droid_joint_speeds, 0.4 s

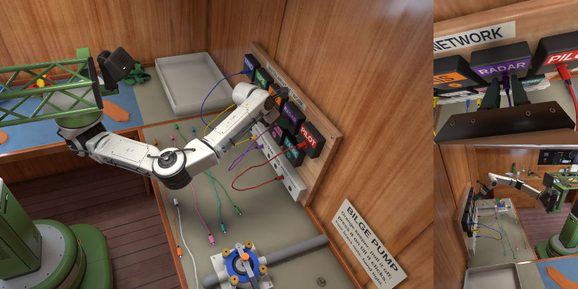R joints 57 100 -73 78 -103 64 25, 1008 -135 1143, 74 0 -67, 0 -100 0, 27. Torso joints 331. Base. Camera 453 -827 1865, 28 64 -71, 94 -34 5

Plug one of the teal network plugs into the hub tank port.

[0.07, 0.04, 0.04, 0.10, 0.04, 0.05, 0.04, 0.72, 0.000, 0.000, 0.000, 0.000]
